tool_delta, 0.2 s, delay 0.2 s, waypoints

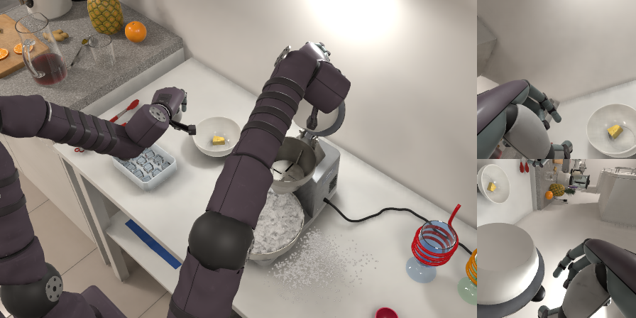R 197 754 927, 59 52 62, -73 0 69, 31, tips 15 9 139, 15 74 140, 7 35 80, -9 32 70, -22 31 62. L -167 969 1002, 7 91 42, -16 42 -89, 18, tips 15 -18 139, 15 -66 141, 7 -35 80, -9 -33 70, -23 -32 62. Camera 1175, -1 75 66, 100 1 0

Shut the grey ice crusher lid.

R513501535500500500499t500500500i500500500m500500500r500500500l501500500 L501500500500500500501t500500500i500499500m500500500r500500500l500500500
